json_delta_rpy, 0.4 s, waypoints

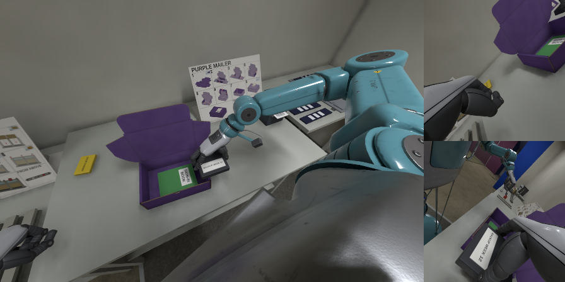R 347 -215 120, 1 3 -100, 32 95 3, 96, tips 15 -13 123, 21 105 124, 4 101 126. L 416 251 128, 12 -6 -99, -90 41 -14, 0, tips 34 -64 102, 21 -42 64, 5 -40 64. Base. Head -39 50. Camera 136 -48 559, 50 -40 -77, -63 -78 0

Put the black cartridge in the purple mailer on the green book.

{"right": {"position": {"x": 69.2, "y": 126.3, "z": -11.4}, "rotation": {"roll": 0.0, "pitch": -0.1, "yaw": -0.5}, "grip": 0.91, "thumb": {"thumb_x": 0.4, "thumb_y": 31.2, "thumb_z": 4.3}, "index": {"index_x": -0.7, "index_y": -19.1, "index_z": 4.0}, "middle": {"middle_x": 0.4, "middle_y": -10.4, "middle_z": 0.5}}, "left": {"position": {"x": -0.3, "y": 0.2, "z": 0.2}, "rotation": {"roll": -0.1, "pitch": 0.0, "yaw": 0.0}, "thumb": {"thumb_x": 0.0, "thumb_y": -0.8, "thumb_z": -0.6}, "index": {"index_x": 0.0, "index_y": 0.1, "index_z": 0.0}, "middle": {"middle_x": 0.0, "middle_y": 0.0, "middle_z": -0.1}}, "base": {"forward": -0.1, "left": 0.1, "turn_left": 0.0}, "head": {"pan": 0.1, "tilt": 0.0}}
